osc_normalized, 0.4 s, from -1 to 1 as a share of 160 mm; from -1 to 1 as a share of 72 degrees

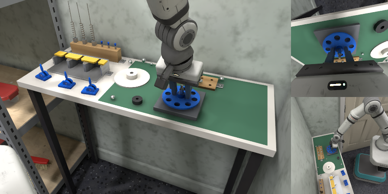R 601 131 802, 31 13 -94, -41 91 -1, 31. Camera 189 -224 1192, 49 63 -60, 78 -63 -2

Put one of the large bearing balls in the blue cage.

[0.002, 0.000, 0.126, 0.000, 0.001, -0.007, 0.43]
